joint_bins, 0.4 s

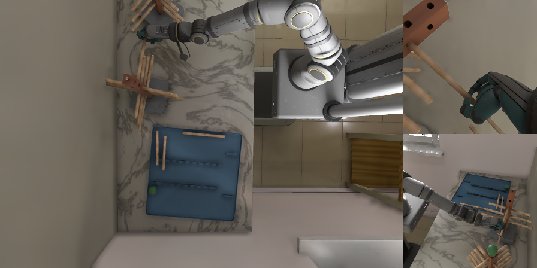R joints 35 42 32 91 -4 -24 -13, 707 -86 242, 66 1 -75, 75 -13 65, 1, tips 15 29 89, 16 47 91, 6 38 52. Torso joints 570. Base. Camera 516 226 1106, -3 3 -100, -100 -1 3

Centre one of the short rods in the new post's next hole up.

85 124 107 126 178 119 102 0 128 128 128 128 128 128 128 128 128 128 128 128 128
